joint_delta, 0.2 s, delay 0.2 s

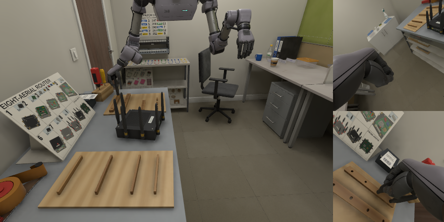R joints -23 16 113 -22 -93 95, 268 -447 991, 0 0 -100, 1 -100 0, 4, tips 15 37 124, 21 56 126, 5 56 125, -12 42 56, -28 39 52. L joints 8 12 127 19 -97 -3, 468 280 1167, 1 0 -100, -97 25 -1, 0, tips 14 -38 124, 21 -48 125, 5 -49 125, -11 -51 122, -29 -52 109. Torso joints 676. Base. Camera 1394 -258 1366, -88 11 -47, 14 99 -3

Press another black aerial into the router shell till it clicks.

R477467544508694192496t505534482i498481491m500484491r500500500l500500500 L500499500500500500500t501497499i500497500m500501499r499499500l500500500 B500500500
